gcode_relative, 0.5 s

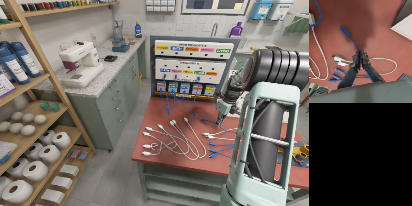R 575 -142 40, -1 -1 -100, 64 -76 1, 2. Base. Camera 4 149 636, 76 13 -64, 17 -99 0

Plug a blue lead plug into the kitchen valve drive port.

G91 G1 X3.4 Y0.5 Z-12.9 A0.0 B0.4 C-1.2 S0.0
